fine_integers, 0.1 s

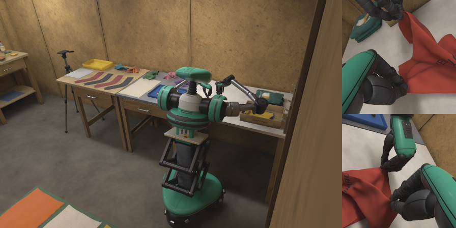R 481 -77 146, 5 8 -100, 66 74 9, 0, tips 16 39 125, 22 50 126, 4 48 125, -12 47 122, -28 49 110. L 530 39 81, 1 -8 -100, -21 97 -8, 0, tips 13 -41 125, 20 -47 125, 4 -52 127, -12 -47 121, -28 -49 109. Base. Camera -1386 -656 1164, 74 42 -53, 46 -88 -5
48116,-7747,14558,11101,29121,1443,0,1555,3918,12479,2210,5022,12566,370,4782,12499,-1239,4667,12195,-2790,4928,10954,52952,3895,8059,-3261,31183,-1323,0,1322,-4118,12475,1987,-4746,12464,421,-5238,12658,-1222,-4740,12142,-2813,-4880,10876,0,0,0

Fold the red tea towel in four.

48107,-7840,14584,11229,29069,1442,50,1922,7194,10830,1881,3094,11622,488,4058,12127,-1240,4661,12196,-2783,4924,10954,52920,4071,8267,-3454,31159,-1317,0,1891,-7418,10818,1944,-3336,11810,498,-4143,12124,-1221,-4731,12141,-2798,-4868,10870,-2,3,0
